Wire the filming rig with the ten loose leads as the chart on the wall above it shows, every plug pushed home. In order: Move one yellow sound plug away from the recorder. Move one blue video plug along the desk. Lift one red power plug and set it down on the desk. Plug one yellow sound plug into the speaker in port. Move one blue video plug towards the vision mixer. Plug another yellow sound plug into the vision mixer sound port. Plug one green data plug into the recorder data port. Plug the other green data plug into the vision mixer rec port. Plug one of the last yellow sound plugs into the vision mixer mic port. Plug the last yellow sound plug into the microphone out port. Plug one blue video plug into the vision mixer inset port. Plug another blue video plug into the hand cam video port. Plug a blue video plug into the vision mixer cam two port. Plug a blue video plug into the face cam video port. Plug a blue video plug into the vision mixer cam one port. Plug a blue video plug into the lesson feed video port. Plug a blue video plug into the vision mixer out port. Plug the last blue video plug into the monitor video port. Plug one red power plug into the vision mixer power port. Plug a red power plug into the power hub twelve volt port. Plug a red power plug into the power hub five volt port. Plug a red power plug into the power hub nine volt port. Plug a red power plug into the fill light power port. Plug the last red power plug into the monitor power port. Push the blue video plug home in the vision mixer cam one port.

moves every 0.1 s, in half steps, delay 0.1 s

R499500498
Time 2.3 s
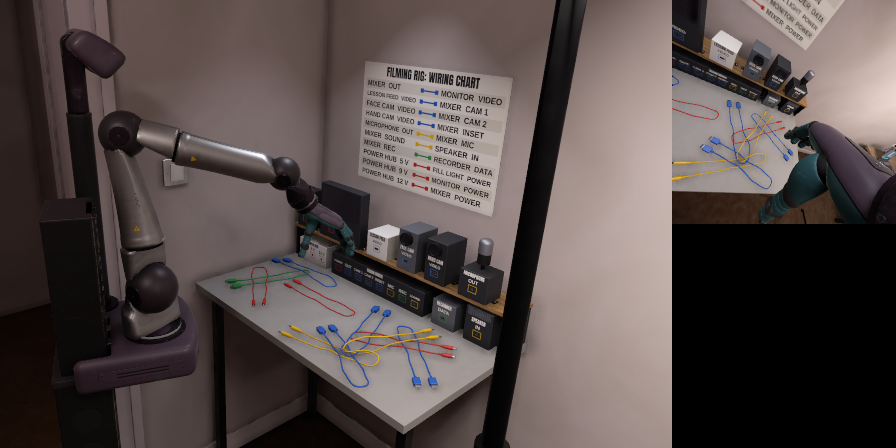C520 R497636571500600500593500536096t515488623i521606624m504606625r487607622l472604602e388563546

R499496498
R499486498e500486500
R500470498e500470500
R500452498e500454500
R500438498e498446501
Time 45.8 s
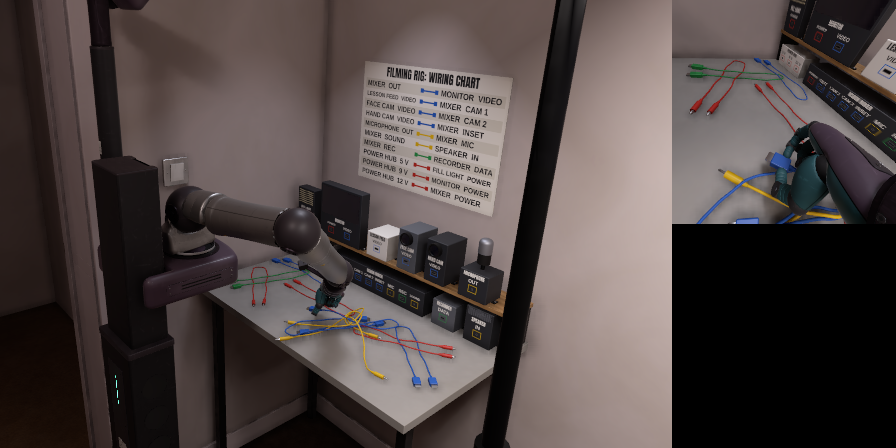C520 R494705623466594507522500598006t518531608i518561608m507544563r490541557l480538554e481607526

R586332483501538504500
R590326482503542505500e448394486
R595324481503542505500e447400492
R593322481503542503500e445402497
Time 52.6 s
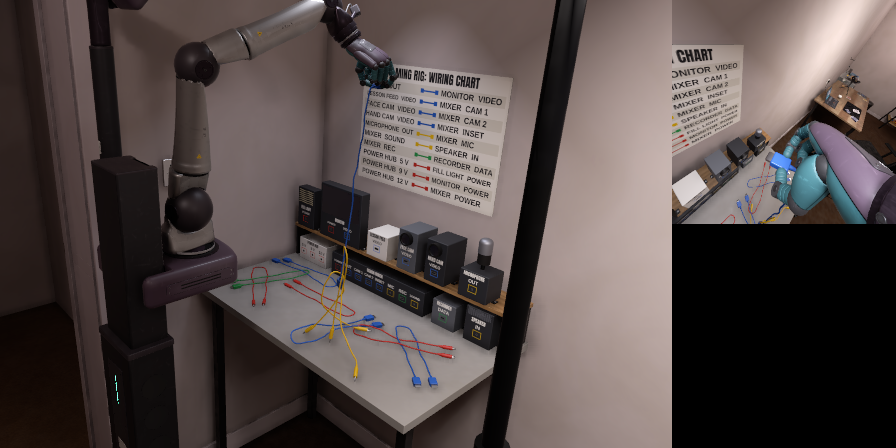C520 R526541616515595526587500451006t518531608i518561608m507544563r490541557l480538554e422528572

R494456490495554505500
R496468493495542505500
R495478495497530503500
R497488495
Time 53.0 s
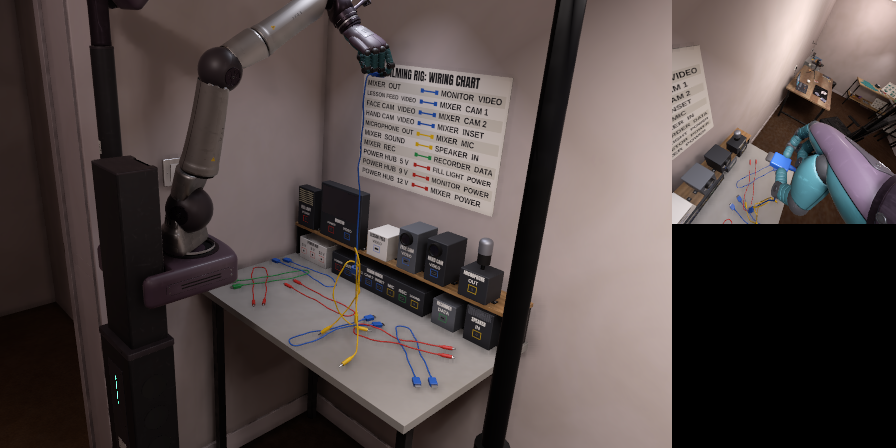C520 R526534614519596519571500429006t518531608i518561608m507544563r490541557l480538554e434531574

R497494495498508501500
hold
hold
hold
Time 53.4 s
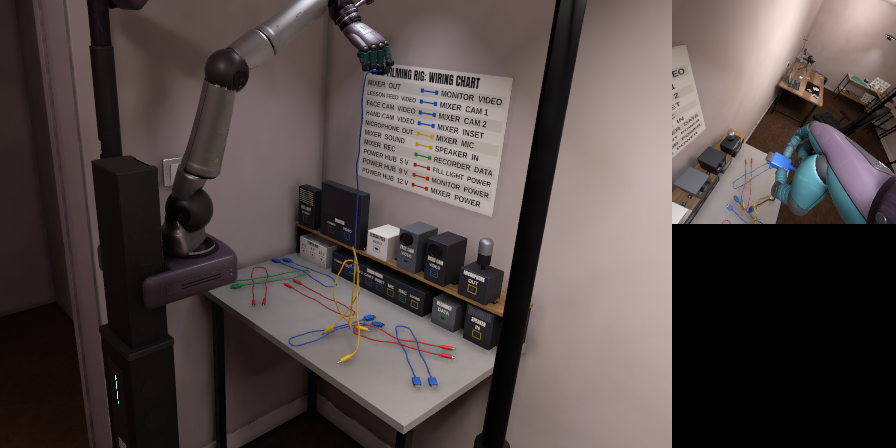C520 R526533614520597517567500426006t518531608i518561608m507544563r490541557l480538554e438531576

hold
hold
hold
R499500498
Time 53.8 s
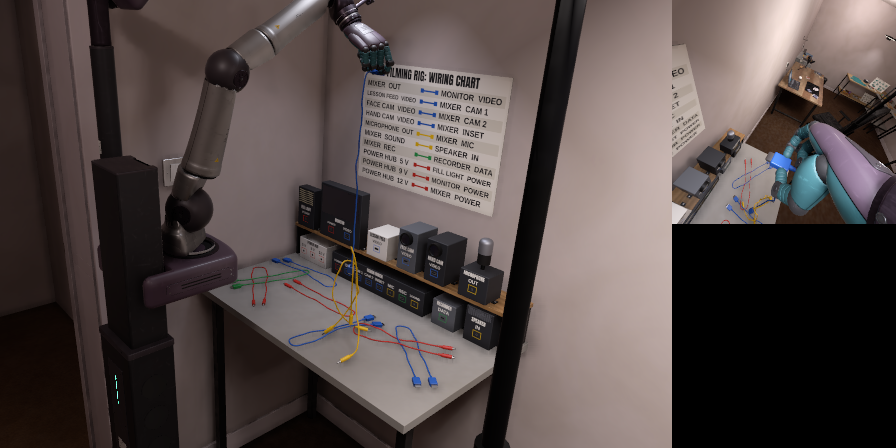C520 R526533614519597517567500426006t518531608i518561608m507544563r490541557l480538554e438532576

hold
hold
hold
hold
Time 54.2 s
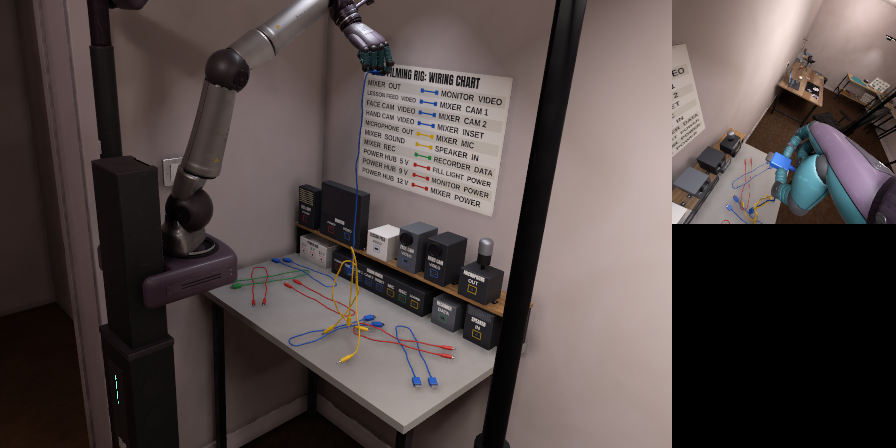C520 R526533614519597517567500426006t518531608i518561608m507544563r490541557l480538554e438532576

hold
hold
hold
hold
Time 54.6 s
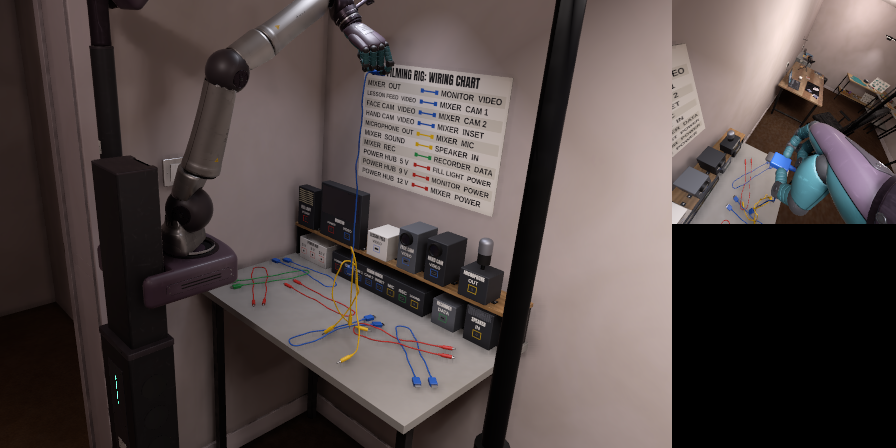C520 R526533614519597517567500426006t518531608i518561608m507544563r490541557l480538554e438532576

hold
hold
hold
hold
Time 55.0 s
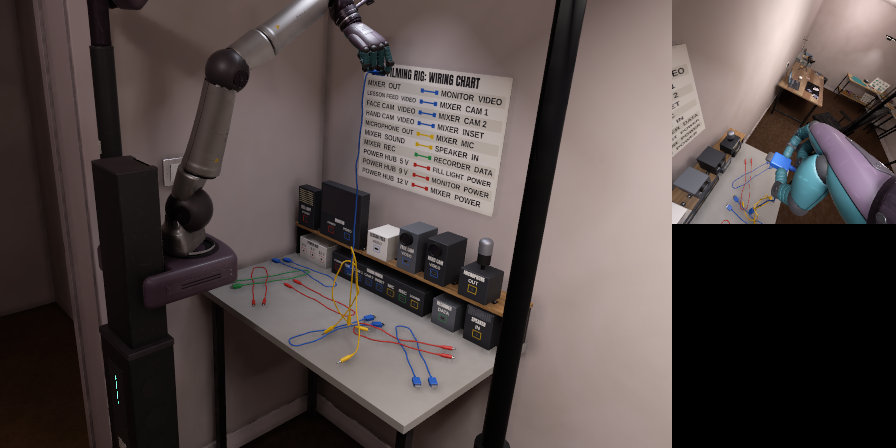C520 R526533614519597517567500426006t518531608i518561608m507544563r490541557l480538554e438532576

hold
hold
hold
hold
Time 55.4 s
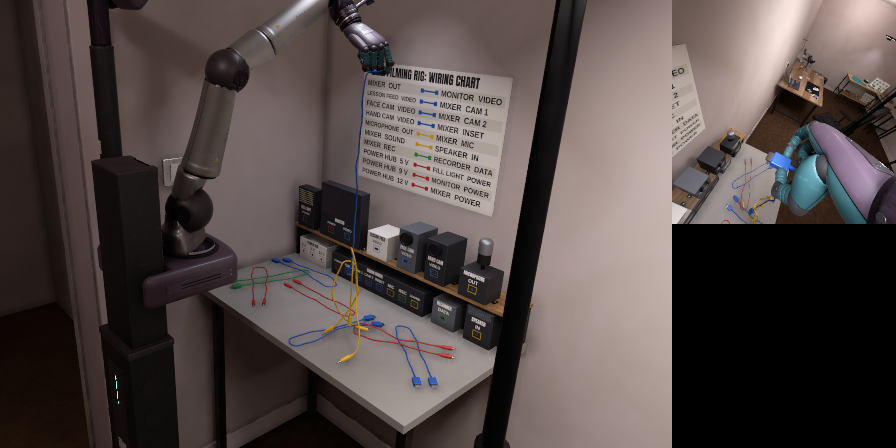C520 R526533614519597517567500426006t518531608i518561608m507544563r490541557l480538554e438532576

R497494497502500499500
R497488497505500495500
R497478497508500492500
R497468497511498488500
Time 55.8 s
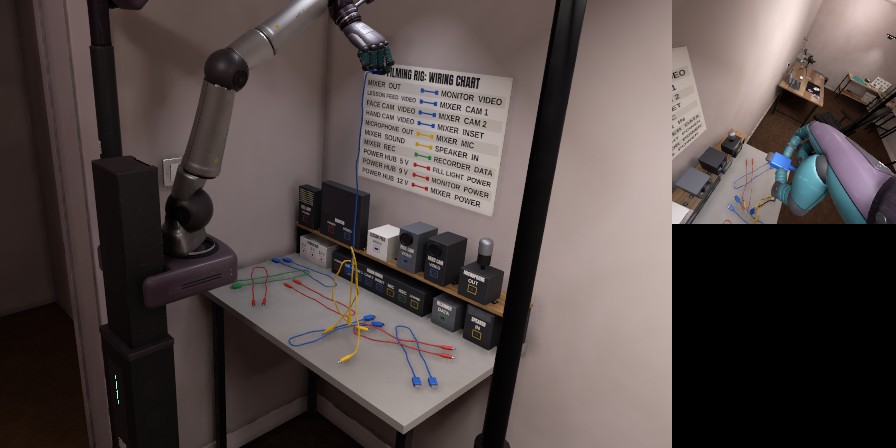C520 R526533614521596518567500426006t518531608i518561608m507544563r490541557l480538554e437531576

R496454499516498483500
R494442499520498478500e468492488
R494432499525498473500e460490488
R494424501530496468500e453490489
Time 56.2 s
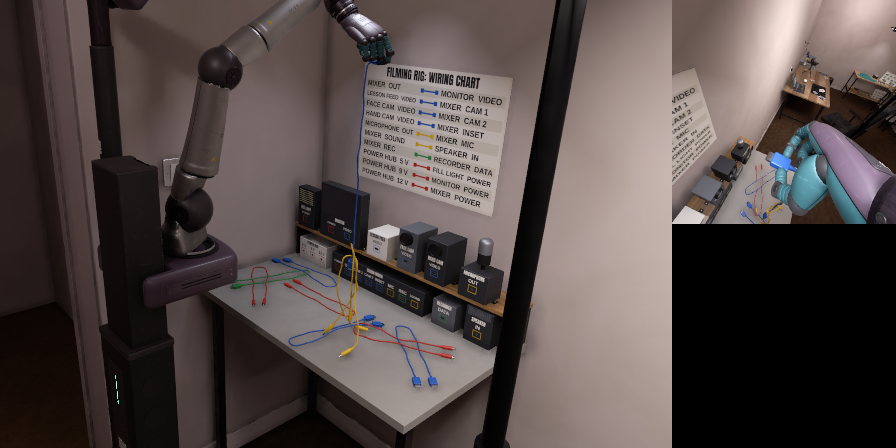C520 R526526615529592526568500426006t518531608i518561608m507544563r490541557l480538554e434530575

R495420505531496466500e452492495
R495420513530494468500e457494498
R496426524527494471500
R498434534526494475500
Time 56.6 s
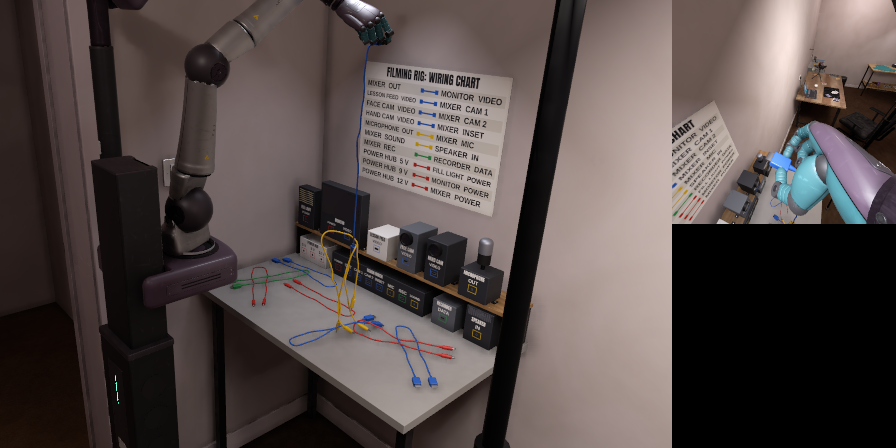C520 R526514616543581541569500428006t518531608i518561608m507544563r490541557l480538554e427529573

R502444546523494479500
R501454558519494482500
R502464568516494485500
R504470579513494487500
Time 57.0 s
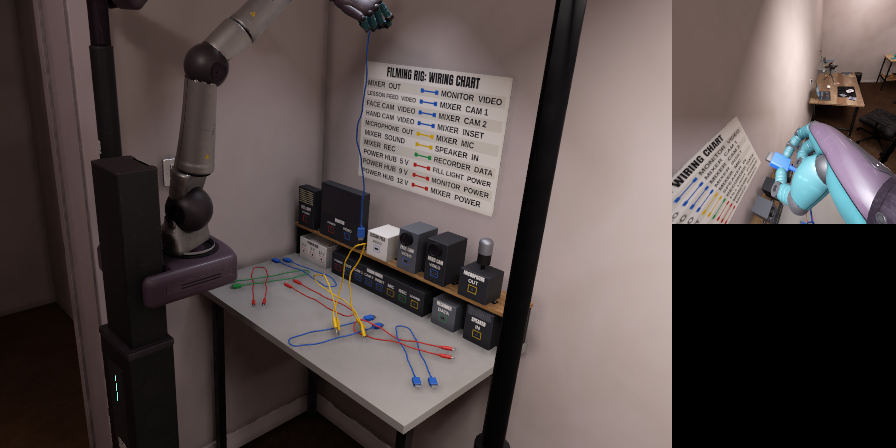C520 R526504624550570551572500430006t518531608i518561608m507544563r490541557l480538554e427529574

R505476585511494490500
R506478590509494490500
R504480589508494492500
R504482587508496492500
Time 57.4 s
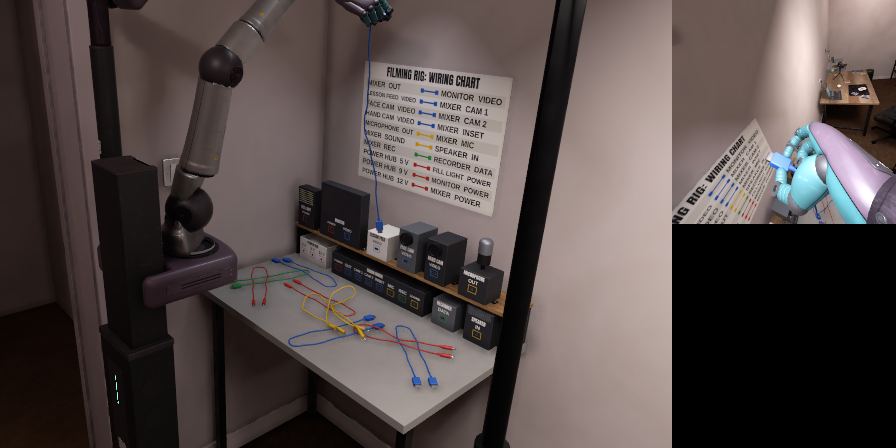C520 R527500638552564557574500433006t518531608i518561608m507544563r490541557l480538554e434530578

R502482581508496494500
R502484570508496494500
R501486558507496496500
R500488545505496495500
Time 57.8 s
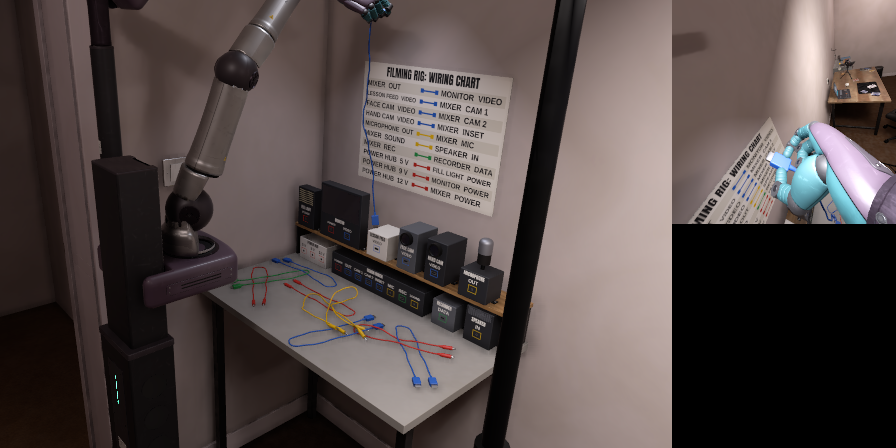C520 R528498650553560560575500434006t518531608i518561608m507544563r490541557l480538554e441533586

R500490533505498497500
R499492522503498497500
R499496512
hold
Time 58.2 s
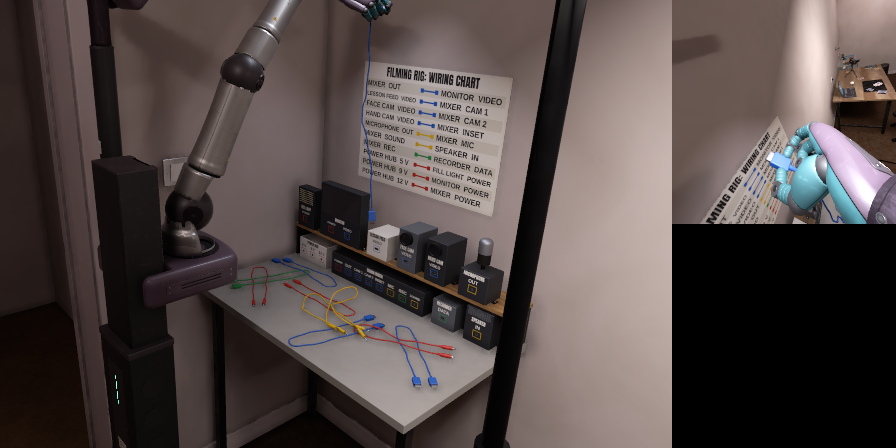C520 R528496656553558562576500435006t518531608i518561608m507544563r490541557l480538554e444534592

hold
R499498498
hold
hold
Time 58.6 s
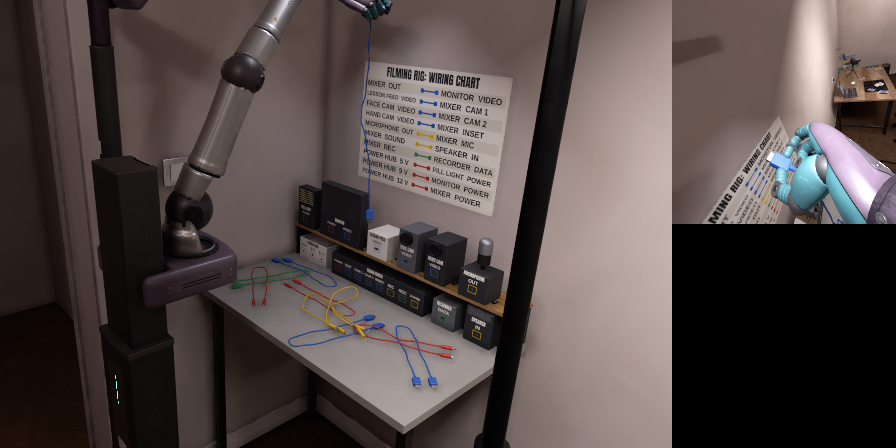C520 R528496657553557562576500435006t518531608i518561608m507544563r490541557l480538554e444535593

hold
hold
hold
hold
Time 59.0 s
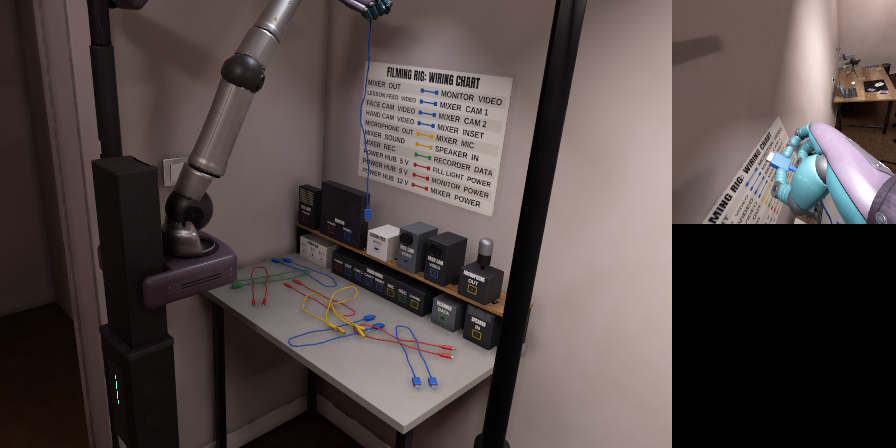C520 R528496657553557562576500435006t518531608i518561608m507544563r490541557l480538554e444535593

hold
hold
hold
hold
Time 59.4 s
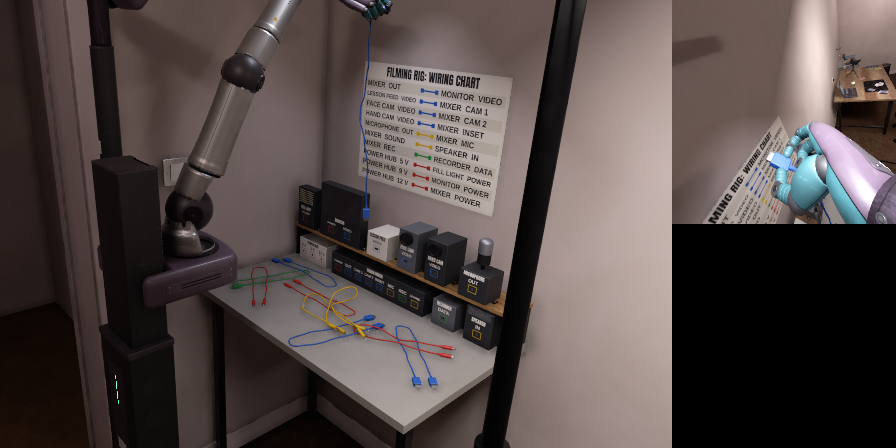C520 R528496657553557562576500435006t518531608i518561608m507544563r490541557l480538554e444535593

hold
hold
hold
hold
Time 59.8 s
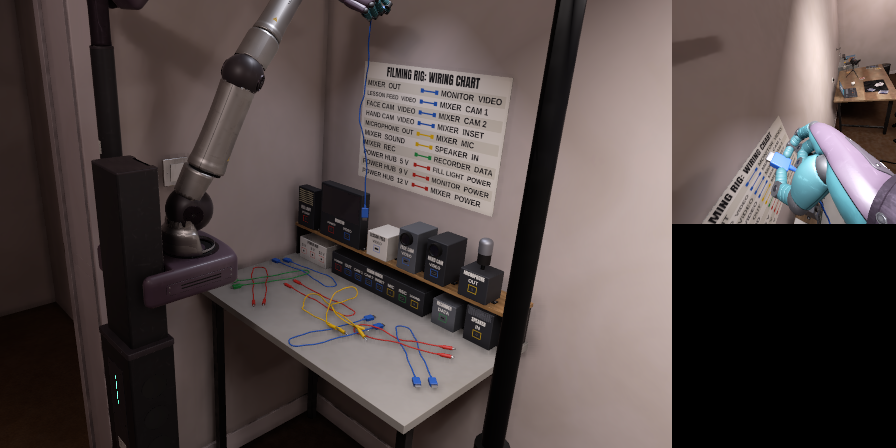C520 R528496657553557562576500435006t518531608i518561608m507544563r490541557l480538554e444535593

hold
hold
hold
hold
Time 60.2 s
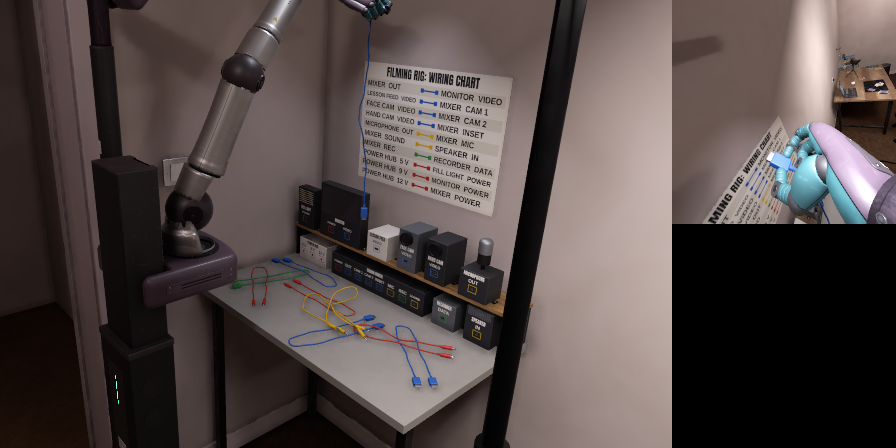C520 R528496657553557562576500435006t518531608i518561608m507544563r490541557l480538554e444535593

hold
hold
hold
hold
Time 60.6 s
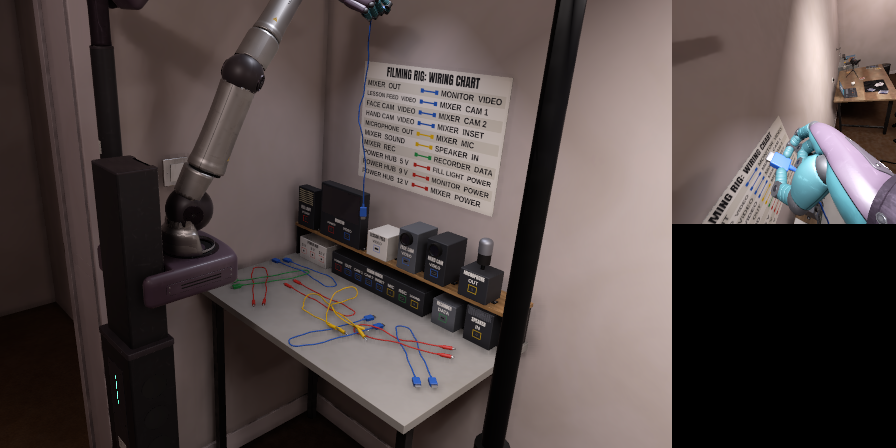C520 R528496657553557562576500435006t518531608i518561608m507544563r490541557l480538554e444535593

hold
hold
hold
hold
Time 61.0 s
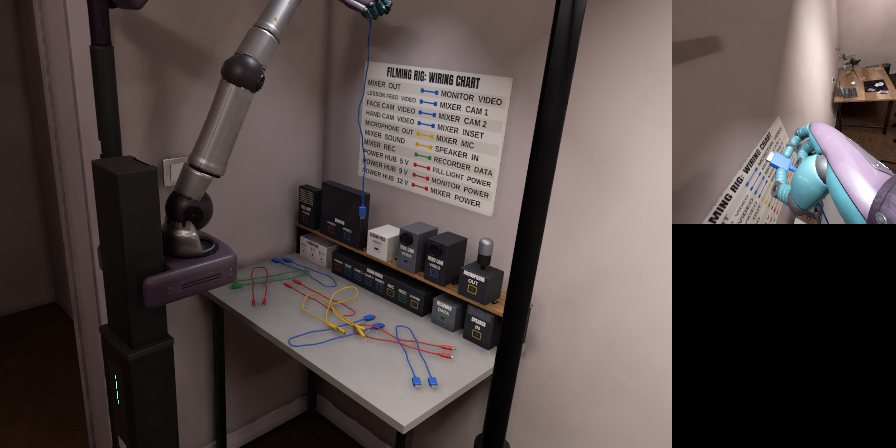C520 R528496657553557562576500435006t518531608i518561608m507544563r490541557l480538554e444535593

hold
hold
hold
hold
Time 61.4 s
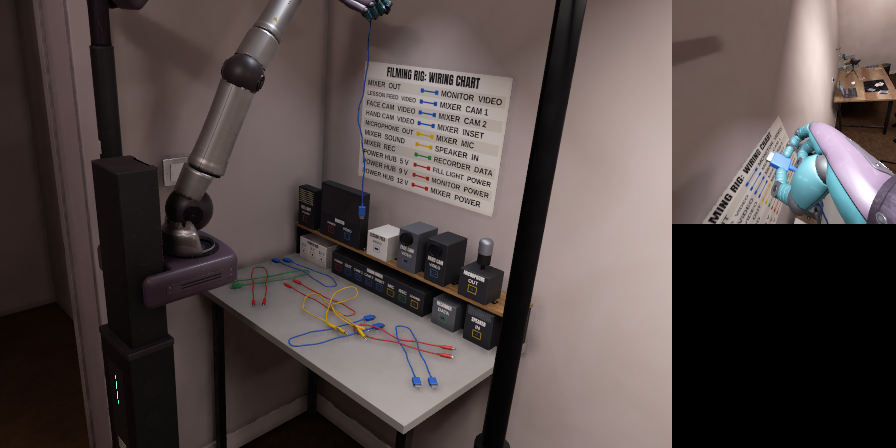C520 R528496657553557562576500435006t518531608i518561608m507544563r490541557l480538554e444535593

hold
hold
hold
hold
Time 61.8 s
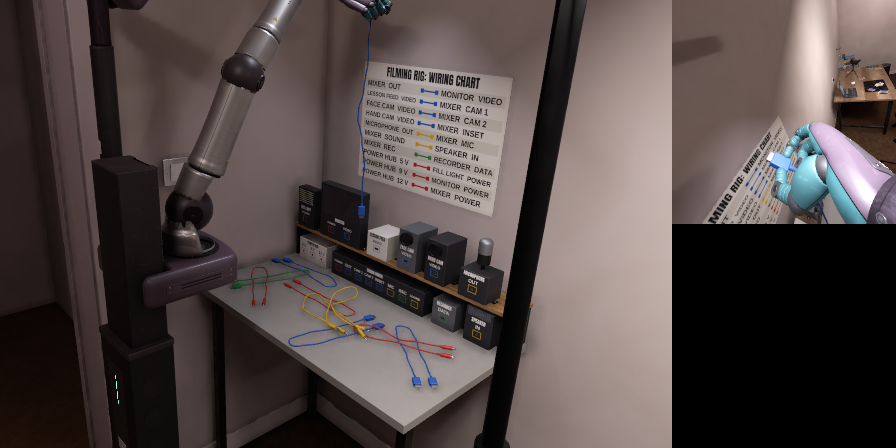C520 R528496657553557562576500435006t518531608i518561608m507544563r490541557l480538554e444535593

hold
hold
hold
hold
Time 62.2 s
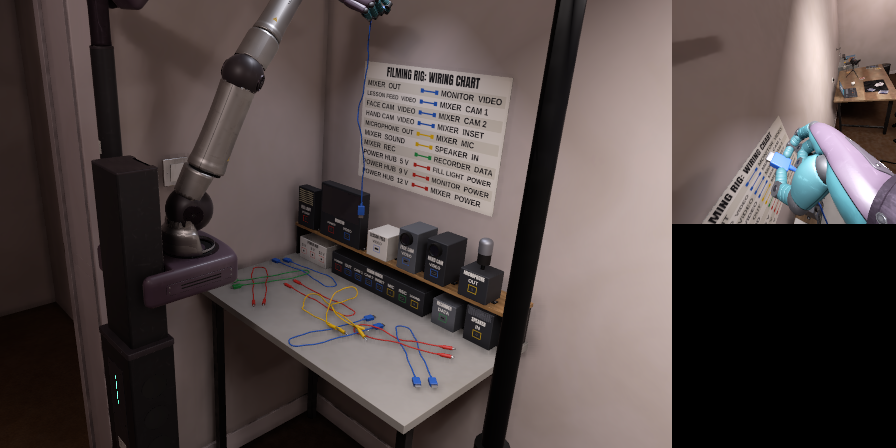C520 R528496657553557562576500435006t518531608i518561608m507544563r490541557l480538554e444535593

hold
hold
hold
hold
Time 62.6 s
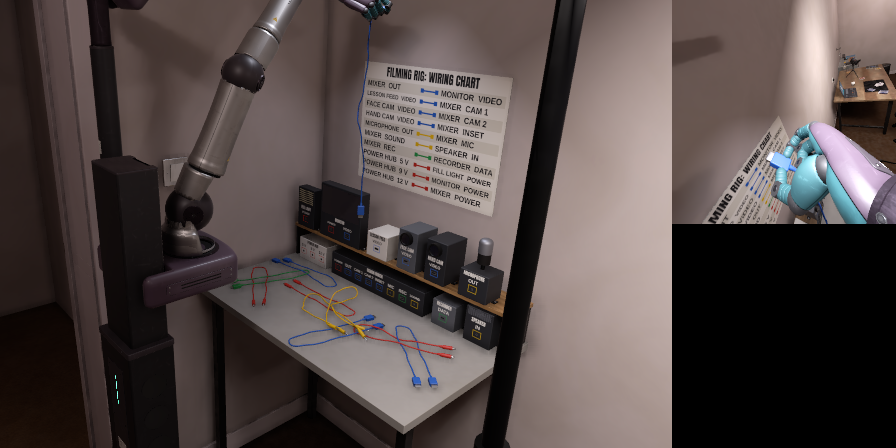C520 R528496657553557562576500435006t518531608i518561608m507544563r490541557l480538554e444535593

hold
hold
hold
R498502491500502500500
R497506487500502502500
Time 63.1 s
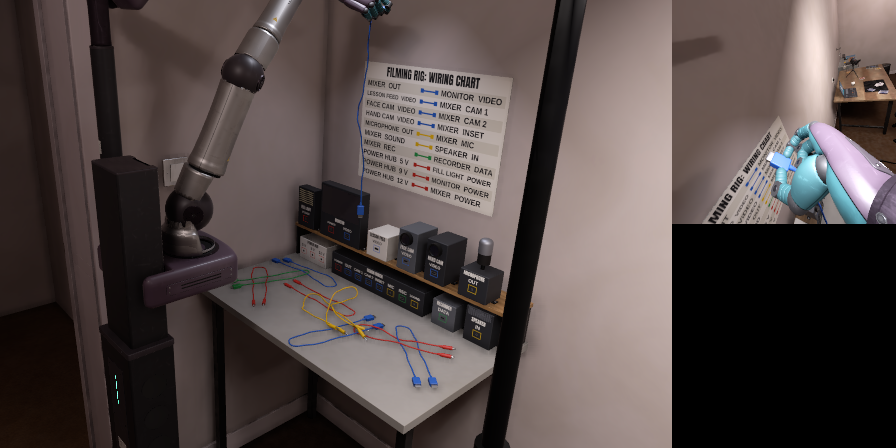C520 R528496657553557562576500435006t518531608i518561608m507544563r490541557l480538554e444535593

R497514479498504501500
R497520470497506503500
R495528462495508505500
R493536453494510507500e476488453
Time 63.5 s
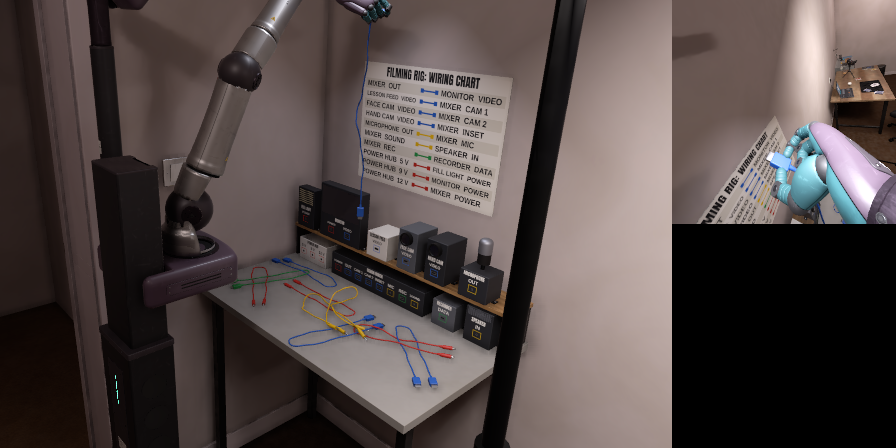C520 R528499654554559561575500434006t518531608i518561608m507544563r490541557l480538554e443534590

R492546445492512508500
R493552435489514510500
R491560426489516512500
R489568417489518514500
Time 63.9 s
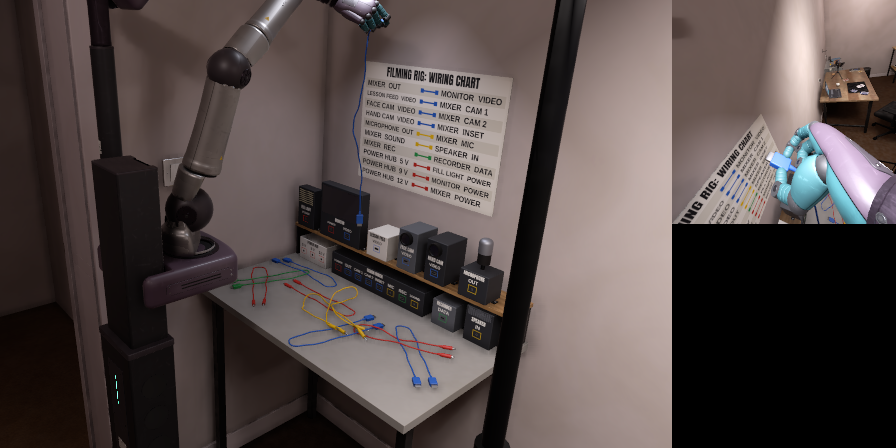C520 R528506646555563555570500429006t518531608i518561608m507544563r490541557l480538554e438531582

R489576407488520516500
R487584396486522517500
R487592388485524519500
R487600382485524519500
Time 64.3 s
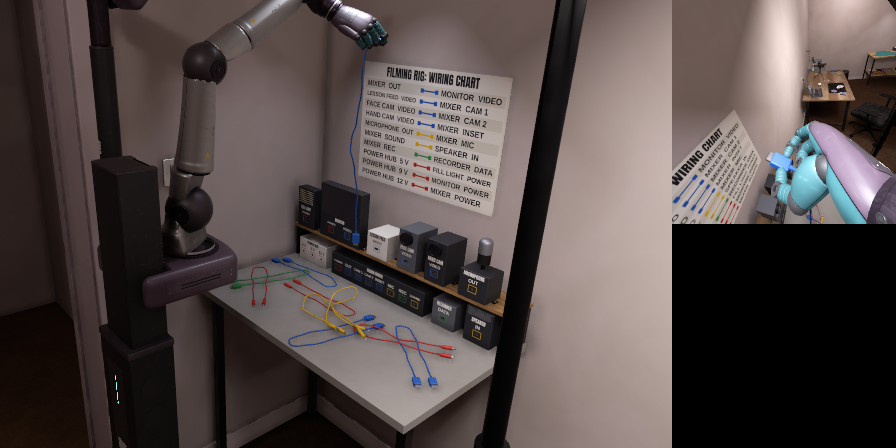C520 R526518631555571544563500422006t518531608i518561608m507544563r490541557l480538554e425529577

R488604378485526521500
R488604376487528522500
R488600378489528522500
R489596382489526522500
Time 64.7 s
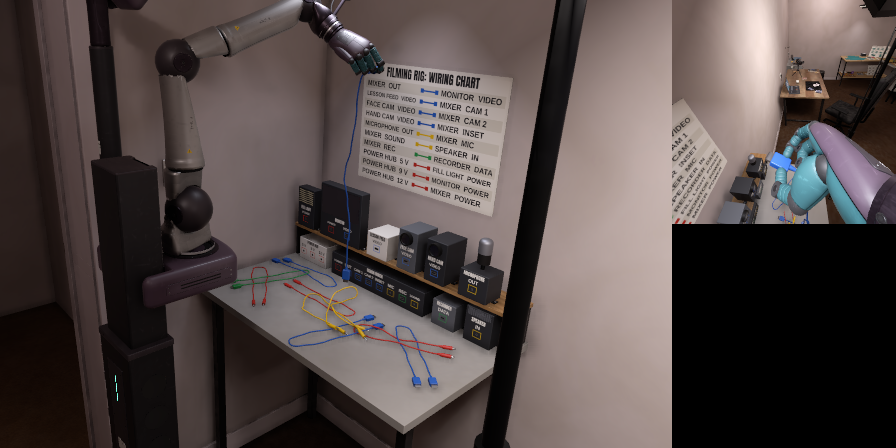C520 R524534613552579531551500414006t518532608i518561608m507544563r490541557l480538554e409528581

R489588391489524520500
R490582401492520519500
R492572412492518517500
R494566421494518517500
